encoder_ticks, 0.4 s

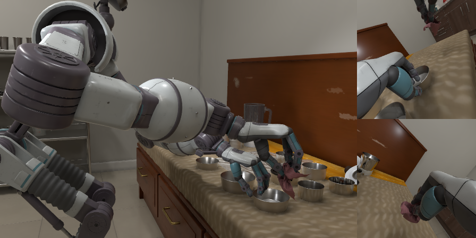R joints 40 78 -26 126 -3 -60 89, 689 -472 756, 47 -18 -86, 81 -30 51, 0, tips 19 39 152, 29 57 153, 6 58 153. L joints 67 13 -63 100 4 -48 35, 689 -250 604, 31 -27 -91, -69 60 -41, 17, tips 21 -39 153, 30 -77 154, 6 -76 154. Torso joints 288. Base. Camera 278 -1213 1012, 14 98 -16, 99 -14 1
2500,2937,1747,3481,2015,1362,3062,0,19,39,152,29,57,153,6,58,153,2813,2194,1329,3181,2092,1507,2441,17,21,-39,153,30,-77,154,6,-76,154,288,0,0,2048

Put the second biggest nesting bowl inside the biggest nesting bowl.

2500,2937,1747,3481,2015,1362,3063,0,24,65,144,28,42,146,7,52,149,2809,2195,1329,3178,2089,1513,2441,17,21,-39,154,30,-77,154,6,-76,154,288,0,0,2048
